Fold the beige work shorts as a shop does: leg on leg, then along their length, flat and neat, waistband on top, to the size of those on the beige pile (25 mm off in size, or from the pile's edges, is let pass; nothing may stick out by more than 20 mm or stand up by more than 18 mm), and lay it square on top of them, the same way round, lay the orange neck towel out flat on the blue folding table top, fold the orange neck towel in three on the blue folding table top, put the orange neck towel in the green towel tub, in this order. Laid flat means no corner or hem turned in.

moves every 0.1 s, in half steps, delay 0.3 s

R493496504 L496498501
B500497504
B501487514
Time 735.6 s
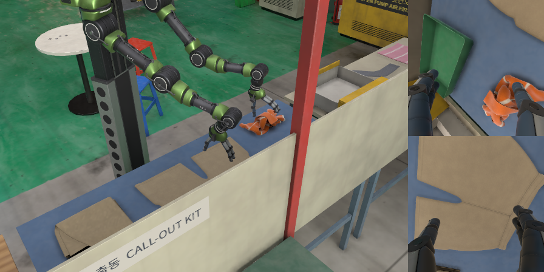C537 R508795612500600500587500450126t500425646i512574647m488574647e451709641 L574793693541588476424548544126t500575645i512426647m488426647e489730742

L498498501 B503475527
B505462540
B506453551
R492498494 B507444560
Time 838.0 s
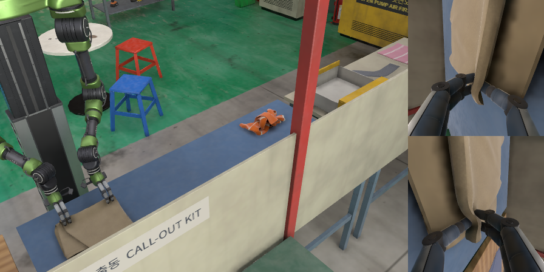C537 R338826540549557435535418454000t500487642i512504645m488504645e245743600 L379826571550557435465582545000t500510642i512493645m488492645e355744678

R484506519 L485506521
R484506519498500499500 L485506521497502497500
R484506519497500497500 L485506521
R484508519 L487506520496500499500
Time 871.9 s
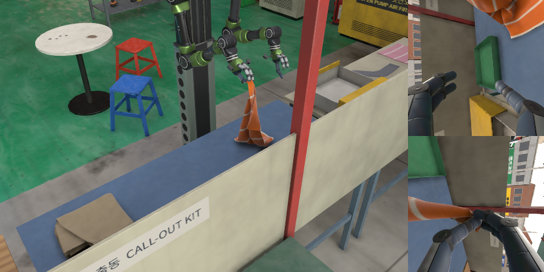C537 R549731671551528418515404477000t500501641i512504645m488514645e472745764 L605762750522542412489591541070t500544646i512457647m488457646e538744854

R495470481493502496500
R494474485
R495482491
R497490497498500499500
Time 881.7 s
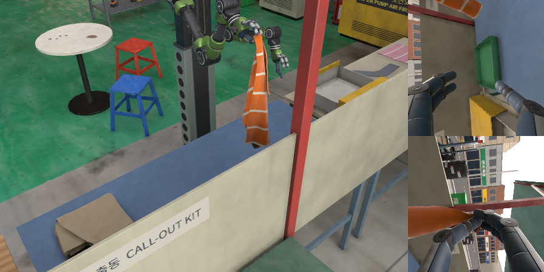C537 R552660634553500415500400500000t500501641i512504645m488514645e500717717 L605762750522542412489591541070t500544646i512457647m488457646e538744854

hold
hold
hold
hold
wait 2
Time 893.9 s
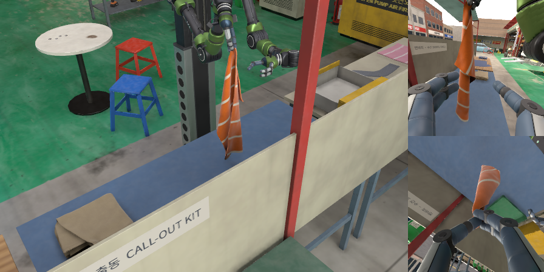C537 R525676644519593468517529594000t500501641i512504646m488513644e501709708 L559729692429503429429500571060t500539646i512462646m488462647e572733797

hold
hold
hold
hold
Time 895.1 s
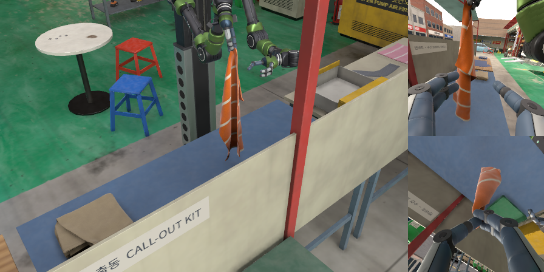C537 R525676644519593468517529594000t500501641i512504646m488513645e501709708 L559729692429503429429500571060t500539646i512462646m488462647e572733797

hold
hold
hold
hold
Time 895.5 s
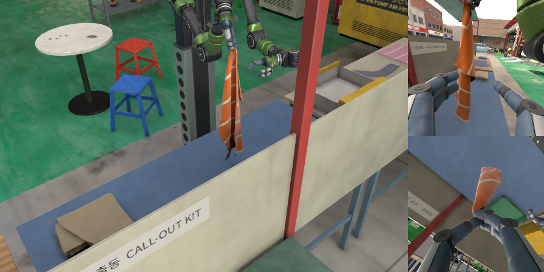C537 R525676644519593468517529594000t500501641i512504646m488513645e501709708 L559729692429503429429500571060t500539646i512462646m488462647e572733797

hold
hold
hold
hold
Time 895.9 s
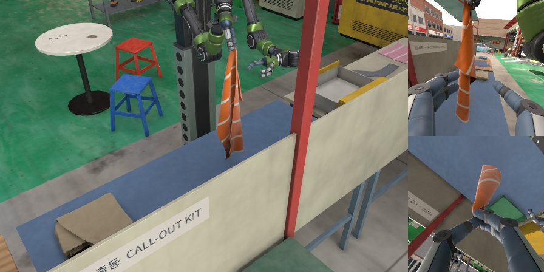C537 R525676644519593468517529594000t500501641i512504646m488513645e501709708 L559729692429503429429500571060t500539646i512462646m488462647e572733797

hold
hold
hold
hold
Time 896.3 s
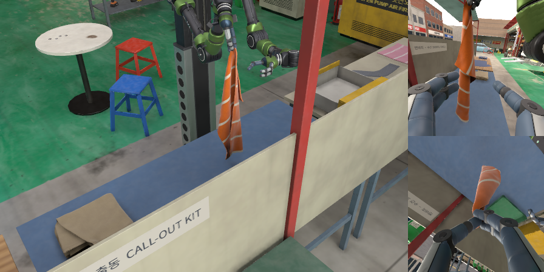C537 R525676644519593468517529594000t500501641i512504646m488513645e501709708 L559729692429503429429500571060t500539646i512462646m488462647e572733797

hold
hold
hold
hold
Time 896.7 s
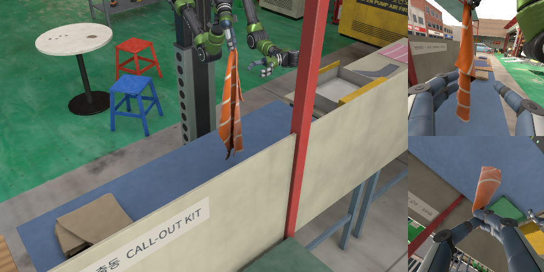C537 R525676644519593468517529594000t500501641i512504646m488513645e501709708 L559729692429503429429500571060t500539646i512462646m488462647e572733797

hold
hold
hold
hold
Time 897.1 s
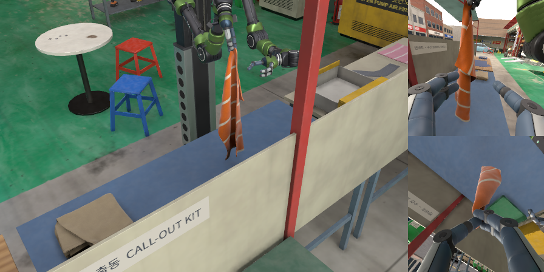C537 R525676644519593468517529594000t500501641i512504646m488513645e501709708 L559729692429503429429500571060t500539646i512462646m488462647e572733797

hold
hold
hold
hold
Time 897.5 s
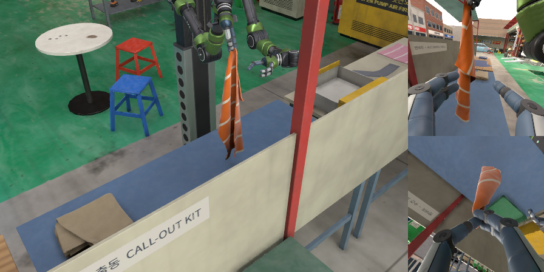C537 R525676644519593468517529594000t500501641i512504646m488513645e501709708 L559729692429503429429500571060t500539646i512462646m488462647e572733797

hold
hold
hold
R495502504 L498502501496500499500t500498500i500502500m500502500
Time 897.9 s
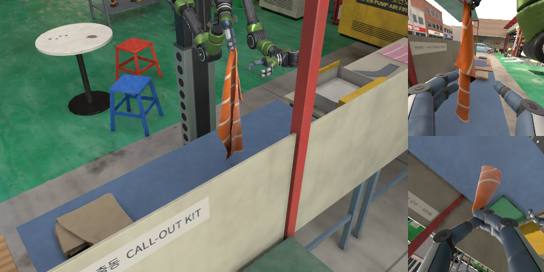C537 R525676644519593468517529594000t500501641i512504646m488513645e501709708 L559729692429503429429500571060t500539646i512462646m488462647e572733797

R488506503 L498504499489502499500t500490500i500510500m500505500
R482512503 L496510495483504498500t500493500i500505500
R475516501 L496512493478504496500t500495500i500505500m500505500
R469522500 L495518489474504495500t500496500i500504500m500505500
R462528498 L496520486467506492500m500505500
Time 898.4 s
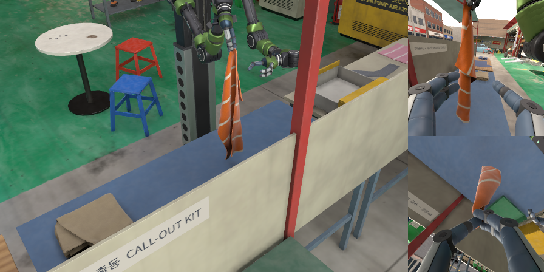C537 R525677644519593468517529594000t500501641i512504646m488513645e500709708 L559730692429502429429501571055t500537646i512465646m488464647e572733797

R454534498 L496526485462508492500t500491498i500506499m500506499
R449540495 L495528483458508489500t500499500i500501500m500502500
R443546495 L495532483456508485500
R438552492502502499500 L496534485455508481500
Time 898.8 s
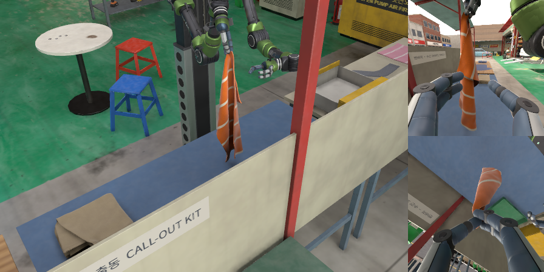C537 R521680644519593468517529594000t500501641i512504646m488513645e497712709 L558732690427494431431513572043t500530646i512471646m488470647e573731794

R432556494504504499500 L497536488455508479500
R429556492503508497500 L499534490454508477500
R429558492503508497500 L500534494458506476500
R429560492505510496500 L501534496462506473500
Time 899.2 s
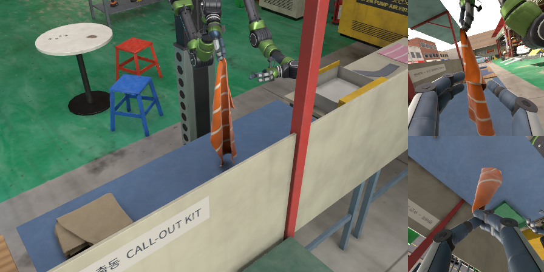C537 R511689642519593468518528594000t500501641i512504646m488513645e487719712 L558738686423483438437537568039t500528646i512472646m488472647e576724785

R429562492506510498500 L504534501465504472500
R429562492506510498500 L507532502467504470500
R429562490504510499500 L508532506469502469500
R429562490503508497500 L508530508473500468500
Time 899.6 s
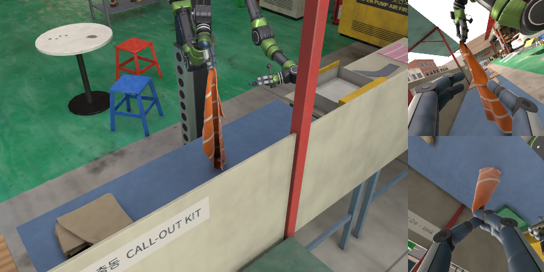C537 R501697640519593470522526594000t500501641i512504645m488513645e481724715 L558743685419480445445557560040t500529646i512472646m488472647e578720781

R428562488503510497500 L509532512476500465500
R430562488505510496500 L512532513478498465500
R429562484506510498500 L515530517479498462500
R431560482506510498500 L516532521483498461500
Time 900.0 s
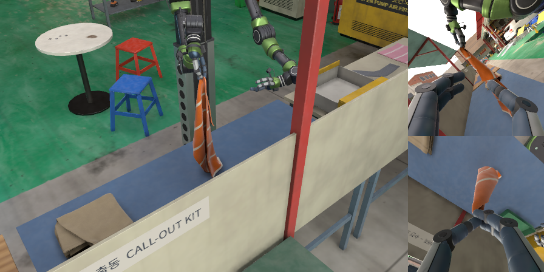C537 R488709638519594472527523593000t500501641i512504645m488513645e472730721 L559749685415485450458577548040t500529646i512472646m488472647e578719781

R432562477508512498500 L517530524485498459500
R431560475507514496500 L518532528488498456500
R431558475509516495500 L519532532491496453500
R431558475509518495500 L522532535493496452500
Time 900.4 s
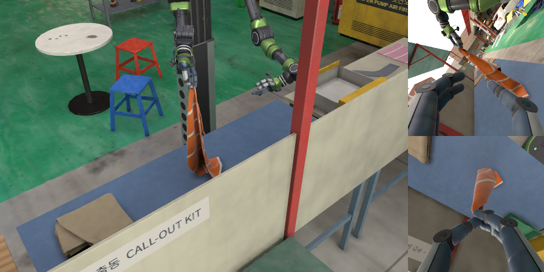C537 R477719634519595474533519593000t500501641i512503645m488513645e467732725 L561755687413498450475589539040t500529646i512472646m488472647e577724786

R431556473509520495500 L523530539497496451500
R432556473509520495500 L526530541499498451500
R434554472509518495500 L526528541503500449500
R437552474509518495500 L526528543505500449500
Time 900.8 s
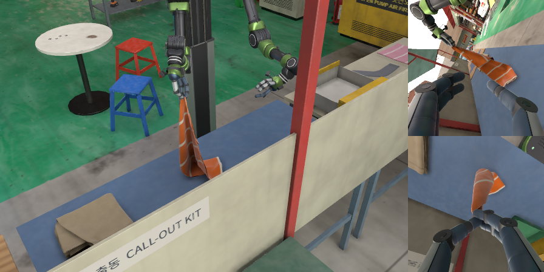C537 R467728630519595477540514591000t500501641i512503645m488513645e463733725 L563760691416515449496594535040t500529646i512472646m488472647e574729792

R439548475509516495500 L525526545509502450500
R441546475510516497500 L525526545509502450500
R444544476508516498500 L527524546512504451500
R446542475508516498500 L527524546514504451500
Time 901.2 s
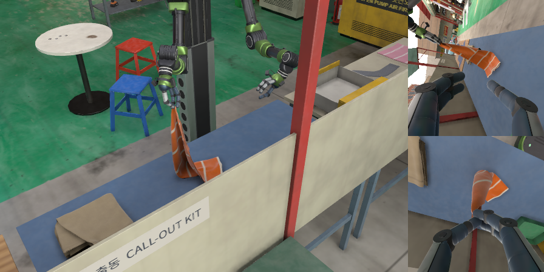C537 R456738625520596481551507586000t500501641i512503645m488514645e459731723 L568766698425541448524590536040t500529646i512472646m488472647e569735800

R448540477507516496500 L527522546515506450500
R448538477507514496500 L525522547516508452500
R450538476507514496500 L525522547518510452500
R452536476505514496500 L525520547518512454500
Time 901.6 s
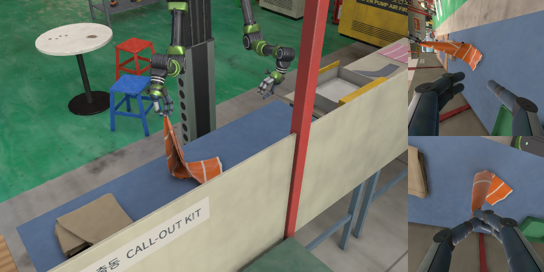C537 R447745620520597484558501582000t500501641i512503645m488514645e455729720 L573771705438563453548578541040t500529646i512472646m488472647e566737803

R454534475508514498500 L528522548521514455500
R456532477506514498500 L526520549521514455500
R456530477506514498500 L528520548521516457500
R457530479505512496500 L526520549521518457500
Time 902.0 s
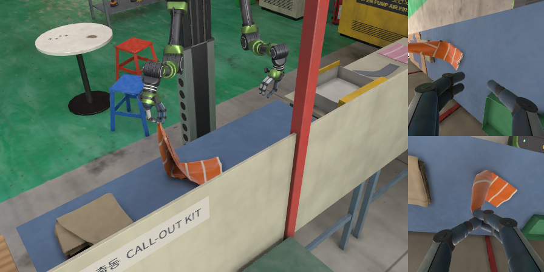C537 R439752616521597487564496577000t500502641i512503645m488514645e452726716 L577775712455581463568558544040t500529646i512472646m488472647e563739805

R459528478505512496500 L526520549524518458500
R461526478505510496500 L525518547524520460500
R466524480506510498500 L524516543524518465500
R470520481506510498500 L521514540521518469500
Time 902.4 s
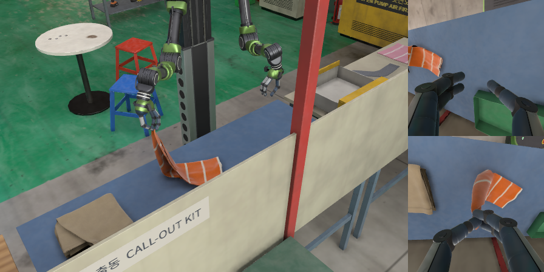C537 R432757611522597489569492572000t500502641i512503645m488514645e449722712 L582779720473593477583535543040t500529646i512472646m488472647e560740807

R475518486504508499500 L518514536518516474500
R478514489502506499500 L515512531515516479500
R486508494 L510508522510510485500
R491502498500502500500
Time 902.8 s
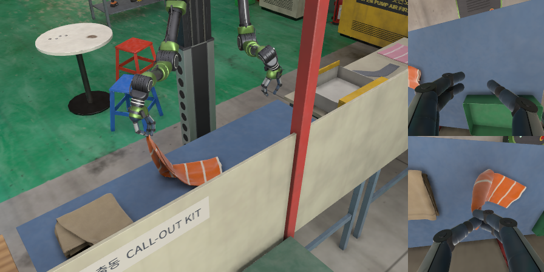C537 R426762608523597492573488568000t500502641i512503645m488514645e446717707 L586782727490599492592513537040t500529646i512472646m488472647e557740809

R496498501500502500500
L501498504
R501496504
hold
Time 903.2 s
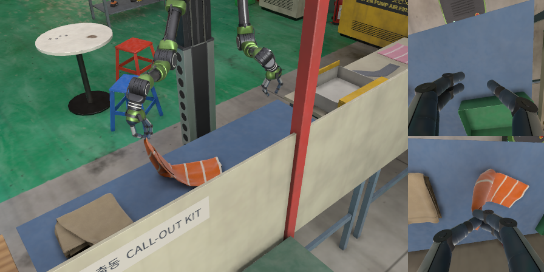C537 R424764606523597492574488566000t500502641i512503645m488514645e445715706 L587783730497600498595503532040t500529646i512472646m488472647e557741810

R501498502 L502500506502502499500
R496500499500502500500 L505502509503504495500
R493502498 L505502511505506495500
hold
hold
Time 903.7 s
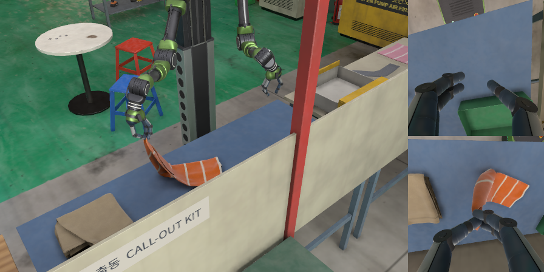C537 R424764606523597492574488566000t500502641i512503645m488514645e446715706 L587783730498600498595503532040t500529646i512472646m488472647e557741810

L501500504
hold
hold
hold
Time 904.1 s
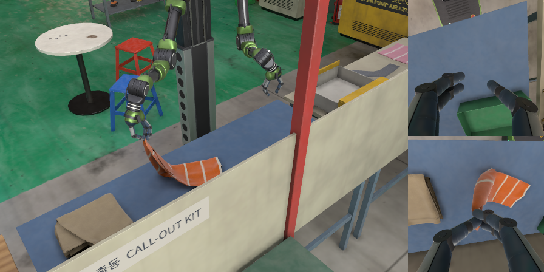C537 R423764605523597492575487565000t500502641i512503645m488514645e445714705 L588784731500600500595500530040t500529646i512472646m488472647e556741810

hold
R502498506
hold
R504496505 B500499500
R504496507 B501498500
R504496507 B501497500
R505498509502500499500 B501497500
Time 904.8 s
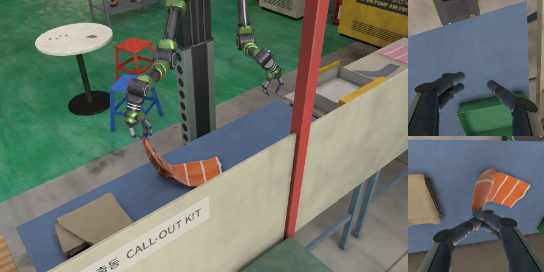C537 R423764605523597492575488565000t500502641i512503645m488514645e445715705 L588784731500600500595500530040t500529646i512472646m488472647e556741810

R505498509 B501496500
R508496512 B501496500
R508496512 B501496500
R508496514 B501495500
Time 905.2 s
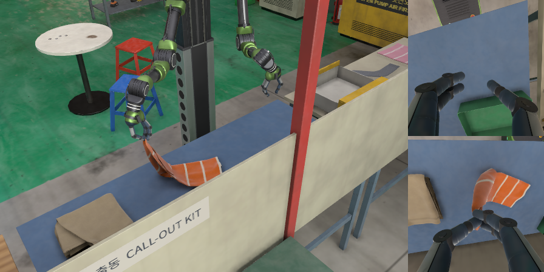C537 R423764605523597492575487565000t500502641i512503645m488514645e445715705 L587784730500600500595500530040t500529646i512472646m488472647e556741809

R511496516 B501494500
R511498516 B502494500
R511498516 B502494500
R511498518 B502493500
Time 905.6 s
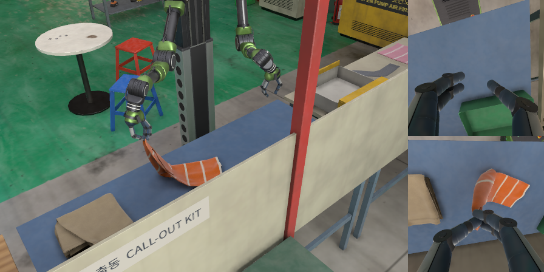C537 R423764605523597493575487565000t500502641i512503645m488514645e444717704 L586784728500600500595500530040t500529646i512472646m488472647e554741807

R514498519 B502493500
R514498521 B502492500
R514496521 B502492500
R514496521 B502491500
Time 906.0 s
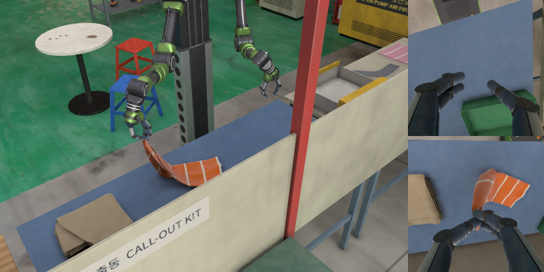C537 R423764605523597493575487565000t500502641i512503645m488514645e443719704 L584784726500600500595500530040t500529646i512472646m488472647e552741805

R515498523 B503491500
R516496522 B503490500
R519498524 B503490500
R519498526 B503489500
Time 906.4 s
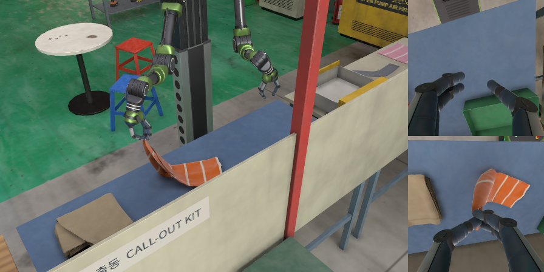C537 R423764605523597493575487565000t500502641i512503645m488514645e443721704 L582784723500600500595500530040t500529646i512472646m488472647e551741803

R518498528 B503489500
R518498528 B503489500
R518496528 B503489500
R521496530 B503488500
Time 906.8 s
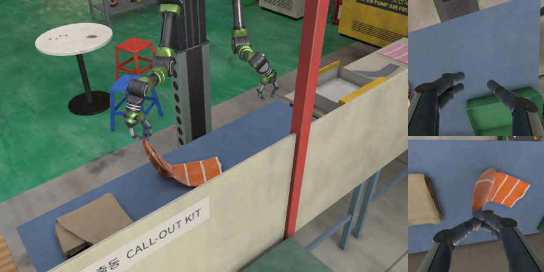C537 R423764605523597493575487565000t500502641i512503645m488514645e441725703 L579784719500600500595500530040t500529646i512472646m488472647e547741798

R523498531 B503487500
R522498529 B503487500
R523498531 B504486500
R523498531 B504486500
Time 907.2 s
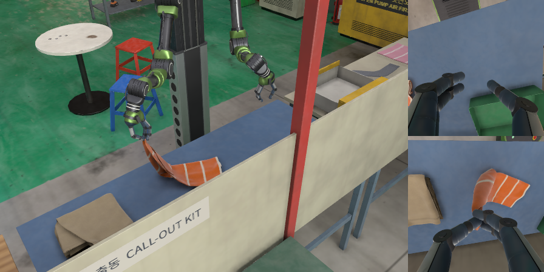C537 R423764605523597493575487565000t500502641i512503645m488514645e440727703 L576784716500600500595500530040t500529646i512472646m488472647e545741795

R524498533 B504486500
R525498532 B504486500
R526496536 B504485500
R526496536 B504485500
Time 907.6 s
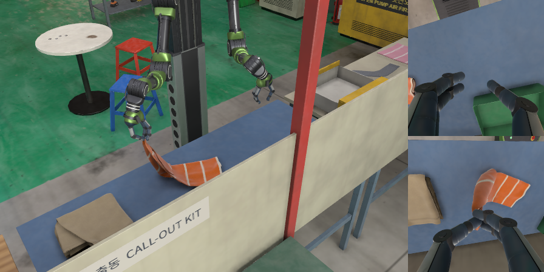C537 R422764604523597493575487565000t500502641i512503645m488514645e438731702 L572784710500600500595500530040t500529646i512472646m488472647e540741789

R526496534 B504485500
R526498536 B504485500
R526498536 B504484500
R527498538 B504484500
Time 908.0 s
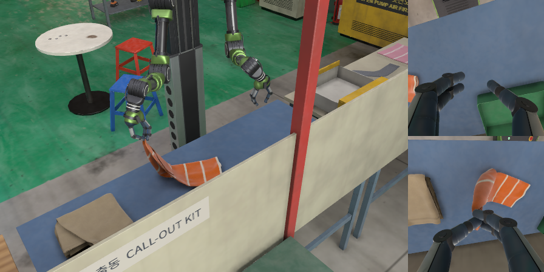C537 R423764605523597492575487565000t500502641i512503645m488514645e436734702 L568784705500600500595500530040t500529646i512472646m488472647e536741784

R527498538 B505484501
R527498538 B505484501
R529498538 B504483500
R529498540 B504483499
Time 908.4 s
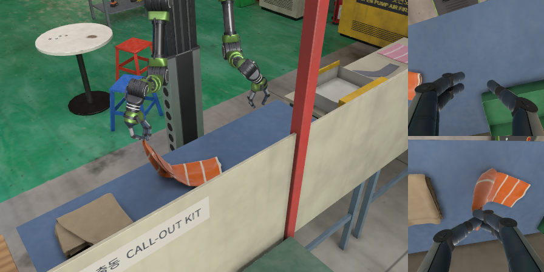C537 R423764605523597493575487565000t500502641i512503645m488514645e434737701 L564784700500600500595500530040t500529646i512472646m488472647e532741779

R528496540 B505483500
R530498542 B505483500
R531498539 B504483500
R530498542 B504483500
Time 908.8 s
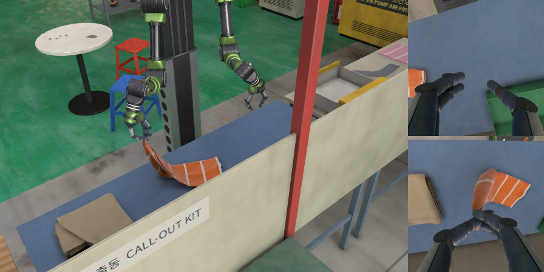C537 R423764604523597492575487565000t500502641i512503645m488514645e431738701 L560784695500600500595500530040t500529646i512472646m488472647e529741775

R530496542 B505482500
R530498542i500480488 B505482500
R529498540 B505482500
R529500540 B505483500
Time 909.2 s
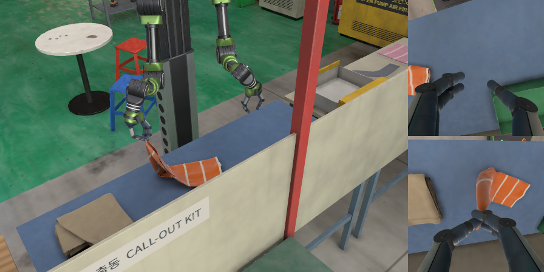C537 R423764605523597493575487565000t500502641i512500644m488514645e428741700 L555784688500600500595500530040t500529646i512472646m488472647e523741767

R532496541 B505482500
R532498543 B505482500
R530496542 B505482500
R530498542 B505483500
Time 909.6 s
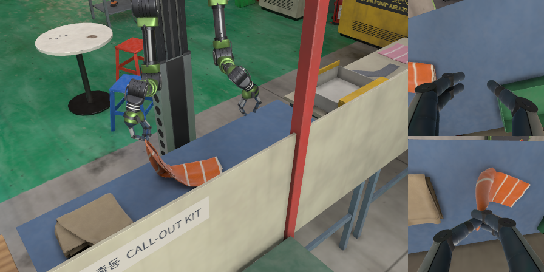C537 R423764604523597493575487565000t500502641i512500644m488514645e425743699 L550784682500600500595500530040t500529646i512472646m488472647e519741761

R530498542 B504482500
R530498542 B504482501
R530498542 B505482501
R530498542 B505482500
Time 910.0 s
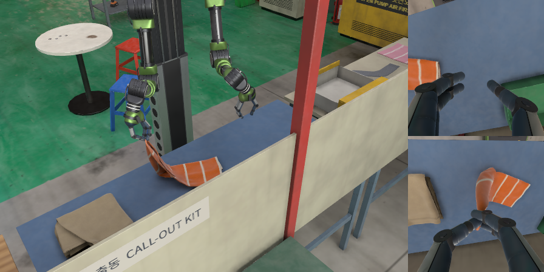C537 R423764604523597492575487565000t500502641i512500644m488514645e422744699 L546784676500600500595500530040t500529646i512472646m488472647e515741756

R532498541 B505482499
R530498542 B505483500
R530498542 B505483500
R530498542 B504483500
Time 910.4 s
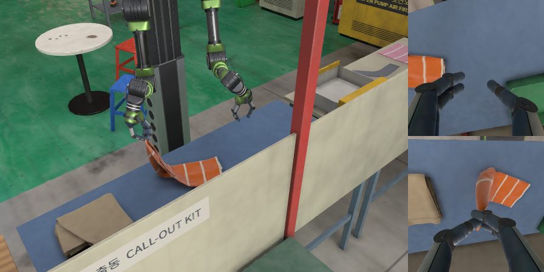C537 R423764604523597492575487565000t500502641i512500644m488514645e418745698 L541784670500600500595500530040t500529646i512472646m488472647e510741750

R529498540 B504483500
R528498540 B505483500
R529498540 B505483500
R529498538 B505483500
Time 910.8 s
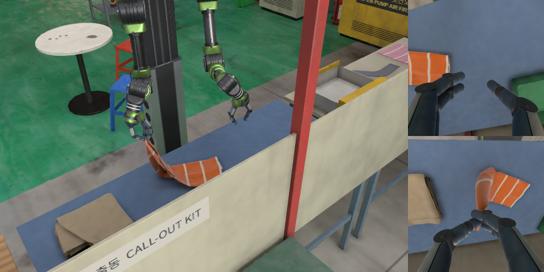C537 R423764605523597493575487565000t500502641i512500644m488514645e414746698 L537784664500600500595500530040t500529646i512472646m488472647e506741744

R529498538 B504483500
R527498538 B504484500
R527498538 B504484500
R527498538 B505484500
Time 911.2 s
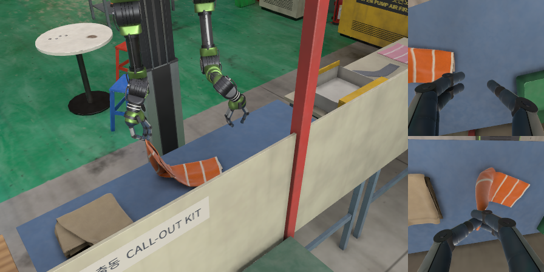C537 R423764604523597493575487565000t500502641i512500644m488514645e408746696 L532784658500600500595500530040t500529646i512472646m488472647e500741737

R526498536 B504484501
R526498534 B504485501
R526498534 B504485500
R524498535 B504486499
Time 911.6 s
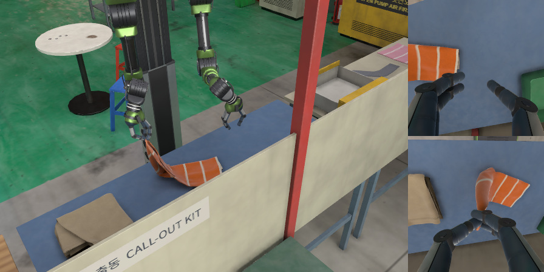C537 R423764605523597493575487565000t500502641i512500644m488514645e403746695 L528784653500600500595500530040t500529646i512472646m488472647e496741731

R524498535 B504486500
R524498535 B504486500
R524498533 B504486500
R523498531 B503487500
